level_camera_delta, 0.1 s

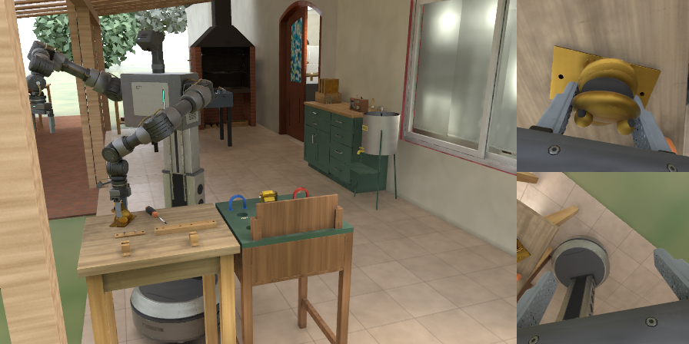R -980 343 1928, 0 100 0, -92 0 38, 110. L -619 701 1811, 0 100 0, 12 0 99, 56. Base. Camera 747, 0 28 96, 100 1 0

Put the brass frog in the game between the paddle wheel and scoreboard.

R500500500 L501481500500500500490 B500500500
